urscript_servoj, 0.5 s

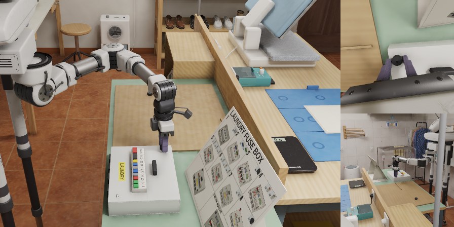R joints -50 93 88 116 88 90 -76, 677 -64 75, 1 0 -100, 16 -99 0, 33. Torso joints 658. Base. Camera 555 -1221 881, 11 86 -50, 99 -10 4
servoj([-0.8679, 1.6155, 1.5443, 2.0323, 1.5328, 1.5732, -1.3223])
rq_move(178)
set_torso([0.658])
set_base([0.000, 0.000, 0.0000])

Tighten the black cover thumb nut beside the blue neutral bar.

rq_move(255)
set_base([0.000, 0.000, -0.0001])
